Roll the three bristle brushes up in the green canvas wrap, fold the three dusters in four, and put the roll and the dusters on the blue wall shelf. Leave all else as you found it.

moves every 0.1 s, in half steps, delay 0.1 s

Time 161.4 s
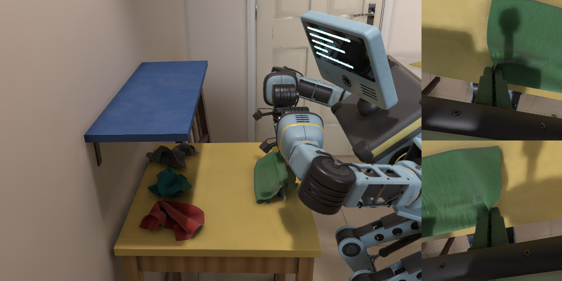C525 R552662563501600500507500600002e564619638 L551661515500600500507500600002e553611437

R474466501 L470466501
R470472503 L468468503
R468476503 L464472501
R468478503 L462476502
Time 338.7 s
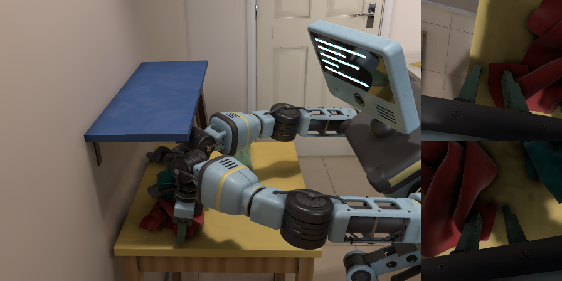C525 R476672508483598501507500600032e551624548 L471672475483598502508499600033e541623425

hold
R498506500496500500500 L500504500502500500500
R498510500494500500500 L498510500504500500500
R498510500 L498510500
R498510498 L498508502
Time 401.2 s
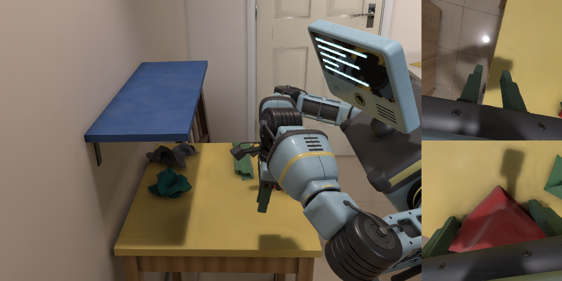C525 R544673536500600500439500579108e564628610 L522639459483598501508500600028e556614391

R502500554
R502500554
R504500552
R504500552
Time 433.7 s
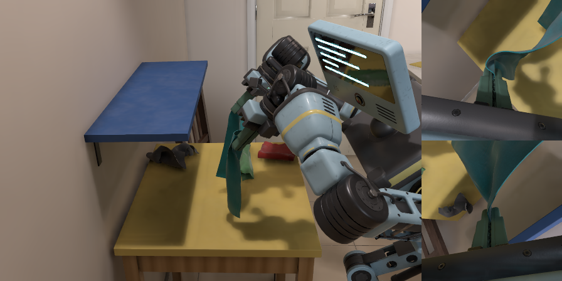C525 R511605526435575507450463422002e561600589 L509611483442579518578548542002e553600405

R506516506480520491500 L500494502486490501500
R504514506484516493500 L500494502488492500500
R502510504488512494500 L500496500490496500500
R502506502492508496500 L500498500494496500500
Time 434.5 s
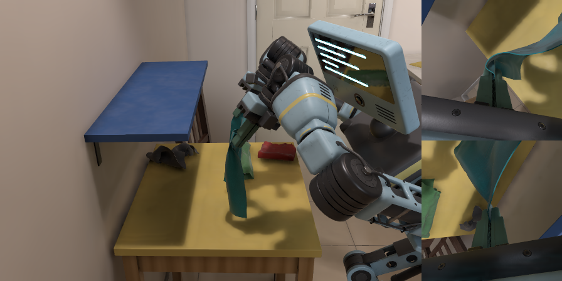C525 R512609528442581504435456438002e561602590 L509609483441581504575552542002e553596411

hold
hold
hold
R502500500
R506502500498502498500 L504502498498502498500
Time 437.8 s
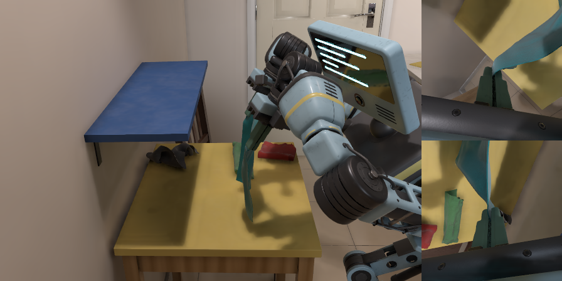C525 R521610530450586504422456456002e564599594 L518610479450587503582546534002e554596408

hold
hold
hold
hold
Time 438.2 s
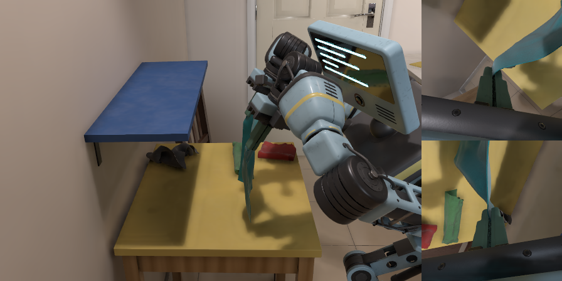C525 R521610530450586504422456456002e564599594 L518610479450587503582546534002e554596408

hold
hold
hold
hold
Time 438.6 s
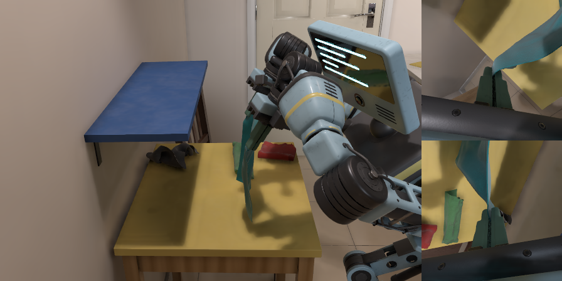C525 R521610530450586504422456456002e564599594 L518610479450587503582546534002e554596408

hold
hold
hold
hold
R508508494498502498500 L508508494500502498500
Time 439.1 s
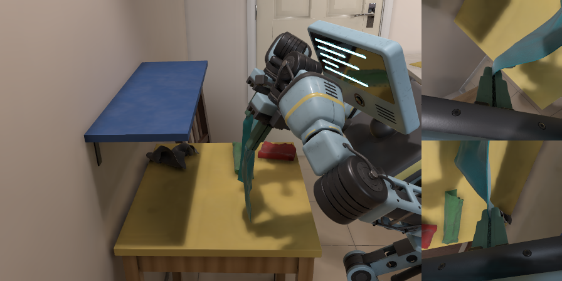C525 R521610530450586504422456456002e564599594 L518610479450587503582546534002e554596408

R516516487496506496500 L514518487498504498500
R513528485496506494500 L513530483498504496500e503510478
R508538490498506492500 L508540488498504494500
R494550496498504494500 L494550494498502494500
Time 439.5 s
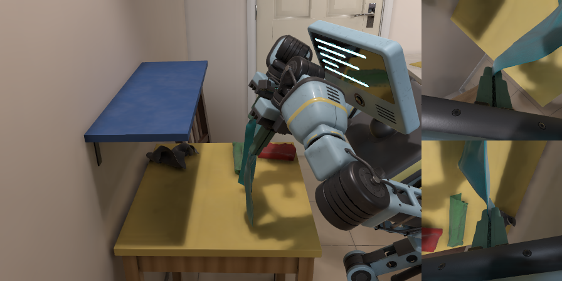C525 R524613528452588503420457459002e563600593 L520613477452587504583545532002e555598405

R480558499498502496500 L480556501498502494500
R468556503500500496500 L468554503
R460550504500500496500 L460550504500500496500
R454544504500500496500 L454546504
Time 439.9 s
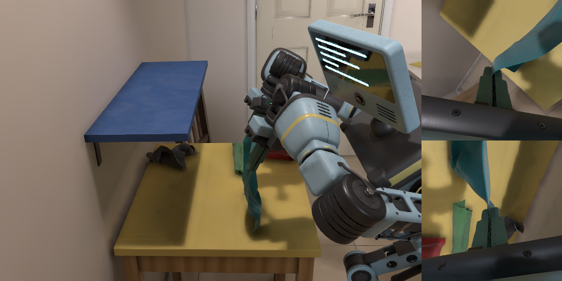C525 R520624527455589503417460461002e561606594 L516624476455589503586542530002e552604404

R450544504500500496500 L450544504500500496500
R452544502500500496500 L452544504e490522504
R452544502 L452544502500500498500e490520506
R454544504500500498500 L454544502500500498500e488518512
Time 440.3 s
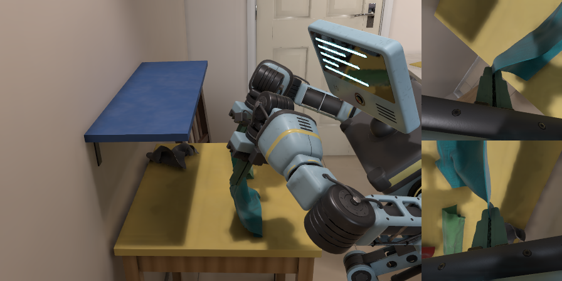C525 R509636528459591503416463461002e558613593 L505636477458591503587539531002e549610405

R454544504498500498500 L454542504500500496500
R454546504498500496500 L454544504
R452540504 L452542504500500498500
R458536502500500498500 L458536504
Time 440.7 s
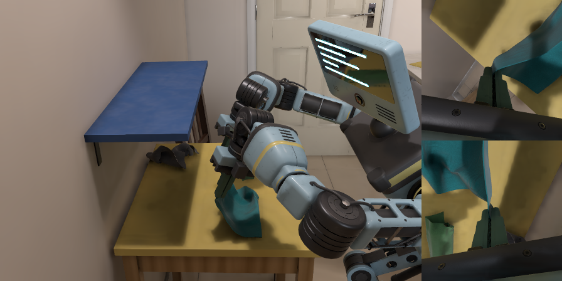C525 R500644529460592502415464461002e556618592 L496644478460592503588537531002e547614407

R464530501 L464528501
R474522503 L474520501500500500500
R482514503 L482514501
R492506500 L492506500
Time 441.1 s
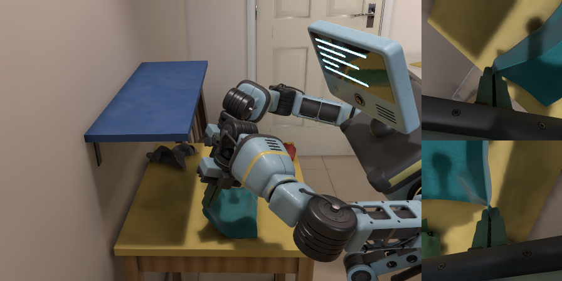C525 R492650529461592502415465461002e555621590 L489650478461592503588536531002e545618410

L498502500
hold
hold
hold
R508502500 L500504500498504498500
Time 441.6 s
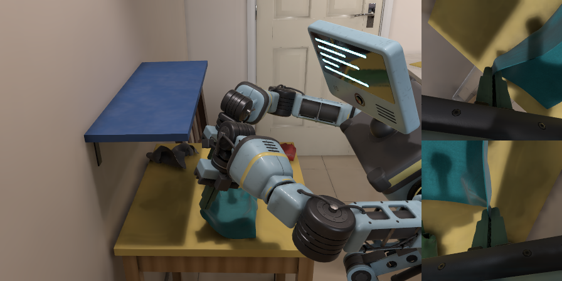C525 R491651529461592502415465461002e554622589 L487651478461592503588537531002e545618411

R518504499502502496500 L502508500498506496500
R528504499 L512506500498504496500
R538500496500500494500 L524502499498502494500
R546498498500500492500 L540498498500502494500
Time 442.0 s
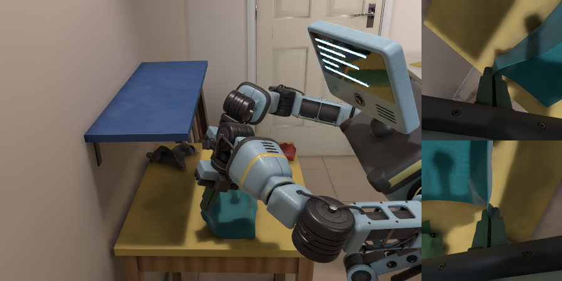C525 R496652529463593503414467461002e555622591 L489652478463593503589535528002e545619410

R550500498500500492500e507494514 L552500496500502492500
R550508496500500492500e507500516 L554508496500500492500
R550516496500500490500e504502512 L552516496500500490500
R546524496498500490500e502512512 L546526496500500490500
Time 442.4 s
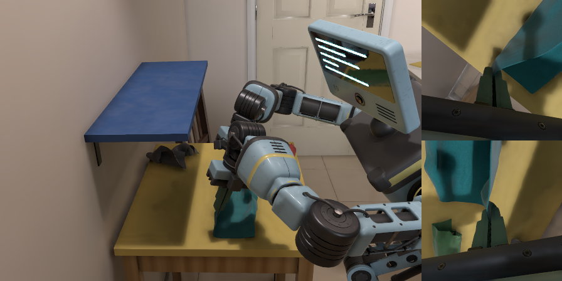C525 R505652528467594503413471461002e556621593 L498652478467594503591531527002e546619407

R542528496498500490500e502516512 L542528496500500490500e504506488
R538534496500500490500 L538534498498500490500
R534538497500500490500 L534536499500500490500
R530544497500500490500 L530544497500500490500
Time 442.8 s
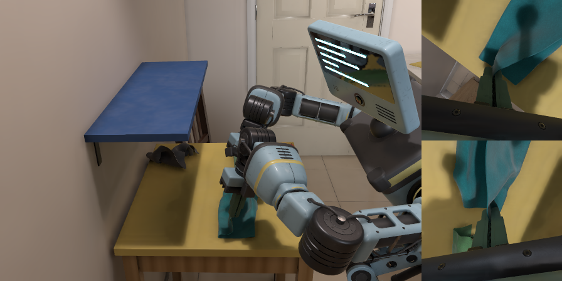C525 R514658528474596502411477461002e557624596 L508658477474596502593525527002e547621404

R526544499500500490500 L524544497500500490500
R520540499500500490500 L518540499500500490500
R514536499500500490500 L514536499500500490500
R508526498500500492500 L508526500500500492500
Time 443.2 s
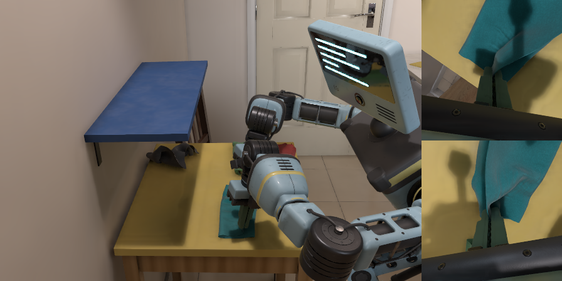C525 R520668527482598502409484461002e557631597 L513668476482598501595517527002e547626403

R504518498 L506518500
R502508500
hold
hold
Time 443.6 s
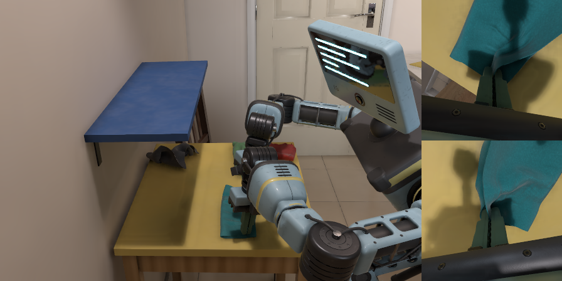C525 R521671527484599501409486462002e556632597 L515671476484599501595515527002e546628403

hold
R502502502500500498500 L502502502500502498500
R506502506 L506502506
R510502510500500496500 L510502508500502498500
R512502510 L512502510498502496500
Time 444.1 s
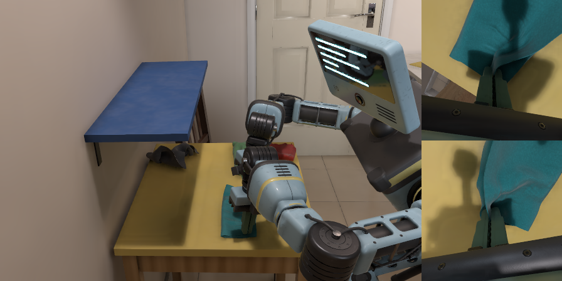C525 R523671528485599501409487461002e557632598 L516671477485599501595514526002e546628403

R514502509500500496500 L514502509498504496500
R518502507500500496510 L518502507500504496510
R520502505500500496508 L520504503500502496508e502496496
R518502501500500498512 L518504499500500498512
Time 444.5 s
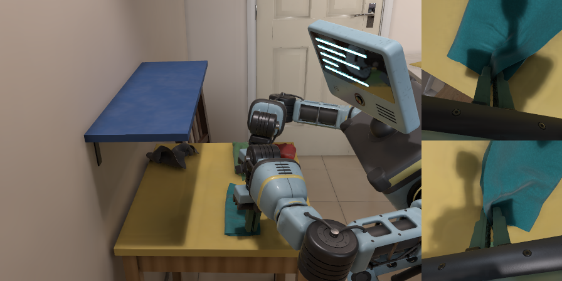C525 R526671529487599501408489461010e558632600 L519672479488599501596512524010e546627404

R518502499 L518502499
R520502499500500500509 L518500499
R518500499 L518500499
R518500499 L518500497
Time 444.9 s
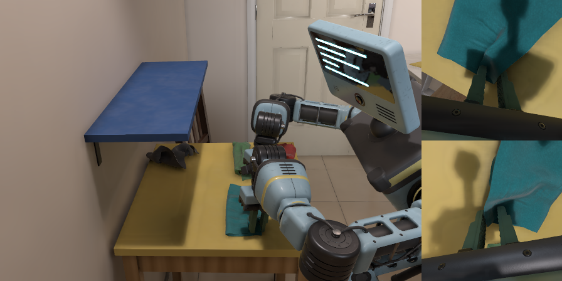C525 R530672529487599501408489461019e558633601 L523672478488599501596512524018e546627403

R516500499 L518500497
R514500499 L514500497
R510500500 L510500500
R508500500 L506500500
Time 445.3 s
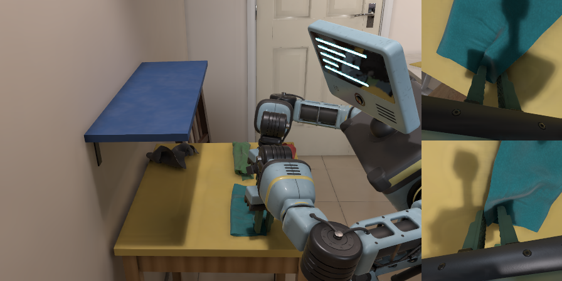C525 R533672529487599501408489461019e559633602 L526672478488599501596512524018e547627402

L504500500
hold
hold
hold
R506484500500494498503e504472506 L506484498500498500504
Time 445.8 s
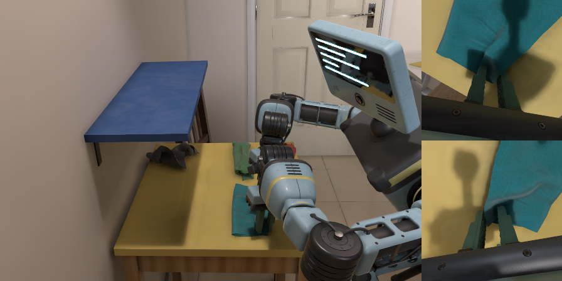C525 R534672529488599501408489461019e559633602 L527672478488599501596512524018e547627402

R514468501502488498506e506454506 L512468494500492500507
R514458503502482498500e506460504 L512452490502488500500
R508460504502476496500e504472500 L507446484502484500500
R498462504502470494500e502480498 L501442468502484502500
